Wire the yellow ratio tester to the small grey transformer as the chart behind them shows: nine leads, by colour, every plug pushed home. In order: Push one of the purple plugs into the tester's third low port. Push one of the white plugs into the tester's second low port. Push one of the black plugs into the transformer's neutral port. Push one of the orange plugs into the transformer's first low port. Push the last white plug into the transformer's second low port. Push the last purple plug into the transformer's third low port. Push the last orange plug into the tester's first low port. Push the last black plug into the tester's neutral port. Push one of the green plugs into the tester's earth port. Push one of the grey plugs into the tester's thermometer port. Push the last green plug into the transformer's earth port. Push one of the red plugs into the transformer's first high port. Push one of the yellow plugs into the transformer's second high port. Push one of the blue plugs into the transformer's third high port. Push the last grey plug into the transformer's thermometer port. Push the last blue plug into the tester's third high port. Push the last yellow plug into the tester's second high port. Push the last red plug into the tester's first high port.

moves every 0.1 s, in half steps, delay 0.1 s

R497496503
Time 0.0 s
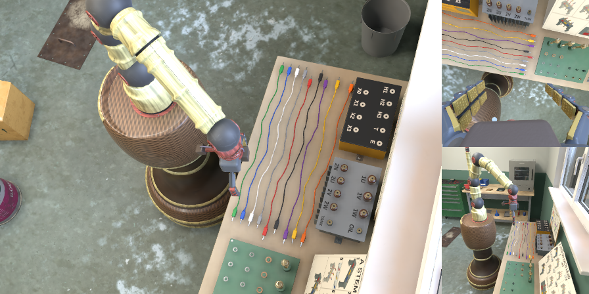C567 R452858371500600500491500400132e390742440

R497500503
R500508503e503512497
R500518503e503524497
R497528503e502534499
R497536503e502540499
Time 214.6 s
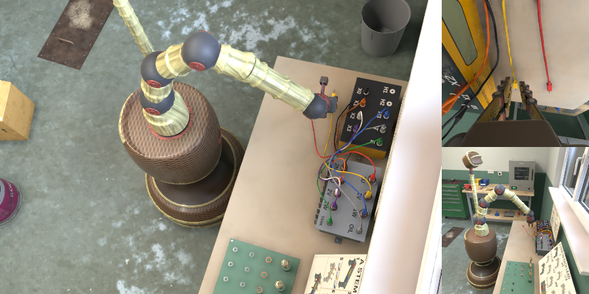C567 R527935459523586546404514523019e431810446

R508514525
R507518523
R504518515500500500481
R501514507
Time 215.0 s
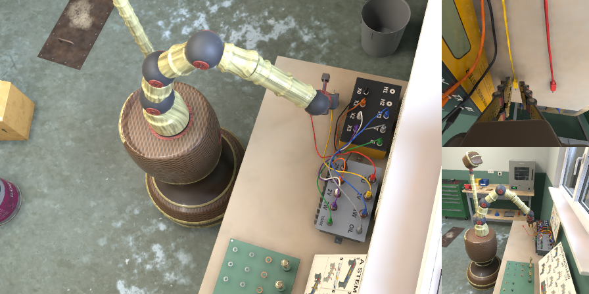C567 R529939464523586546404514523019e434812448

R501506504
R500498500502500499500
hold
hold
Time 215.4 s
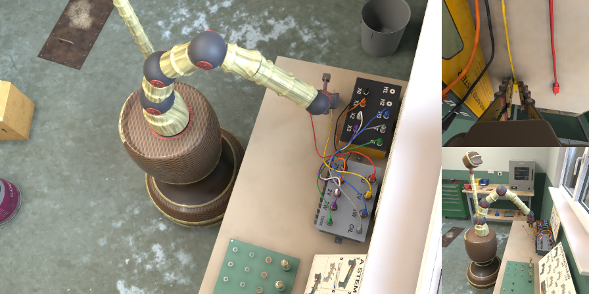C567 R529941465523586546404514523013e436813448

hold
hold
hold
hold
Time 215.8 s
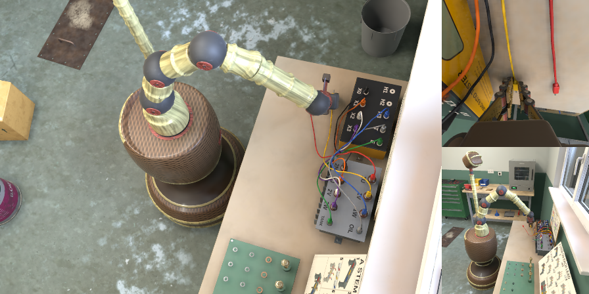C567 R529941465523586546404514523012e436813448

R497492500
R497476500498498501500
R500460500494496502500
R513440497487488506500
R525424495476480512500
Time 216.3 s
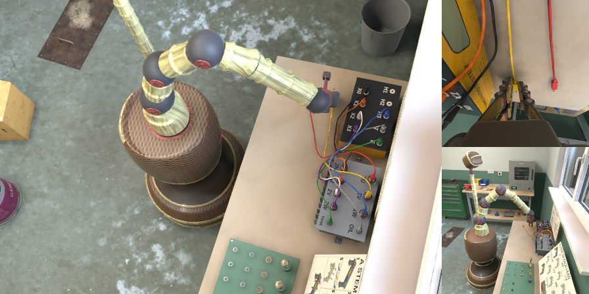C567 R530937465522587545403514521012e434811448

R542414491462470517500
R555412490449462514500
R559412492441462511500
R556410495436464505500
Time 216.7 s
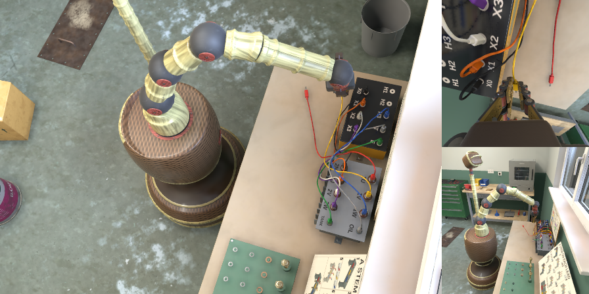C567 R538920463506597523400507497012e438811455

R553412494433464499500
R550418494433464492500
R552438490432466484500
R555458488432466476500
